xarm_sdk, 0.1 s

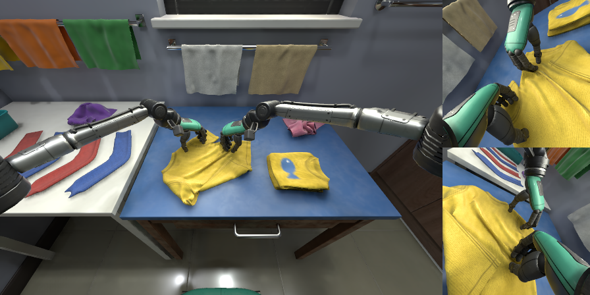R 607 -36 776, -1 1 -100, 46 89 0, 8, tips 15 35 124, 21 58 125, 4 58 125, -13 59 122, -28 61 110. L 632 105 774, -1 1 -100, -64 77 1, 62, tips 15 -8 124, 21 -85 126, 4 -85 125, -13 -86 122, -28 -88 109. Base. Head 0 33. Camera 183 0 1217, 70 0 -71, 0 -100 0
right.set_servo_cartesian([606.7, -35.5, 775.8, 179.8, -0.5, 152.6])
right.set_gripper_position(69)
right.move_thumb(15.1, 35.4, 124.0)
right.move_index(20.9, 58.2, 125.1)
right.move_middle(4.2, 58.2, 125.4)
right.move_ring(-12.5, 59.2, 121.8)
right.move_little(-27.9, 61.5, 109.7)
left.set_servo_cartesian([632.0, 105.1, 773.9, 179.3, 0.1, -140.3])
left.set_gripper_position(550)
left.move_thumb(14.9, -8.1, 124.3)
left.move_index(20.9, -85.1, 125.7)
left.move_middle(3.9, -85.5, 125.0)
left.move_ring(-12.9, -85.9, 121.6)
left.move_little(-27.5, -88.1, 109.3)
base.move(0.0, 0.0, 0.0)
head.move(-0.1, 33.1)

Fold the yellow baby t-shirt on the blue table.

right.set_servo_cartesian([604.0, -34.5, 772.3, 179.8, -0.6, 149.6])
right.set_gripper_position(71)
right.move_thumb(15.2, 35.2, 124.1)
right.move_index(21.0, 58.3, 124.9)
right.move_middle(4.2, 58.2, 125.6)
right.move_ring(-12.5, 59.1, 121.8)
right.move_little(-27.0, 61.9, 109.6)
left.set_servo_cartesian([632.3, 105.1, 768.4, 179.3, 0.1, -140.3])
left.move_thumb(15.1, -7.4, 124.6)
left.move_index(20.8, -85.1, 125.6)
left.move_middle(3.7, -85.6, 124.8)
left.move_little(-27.2, -88.0, 108.9)
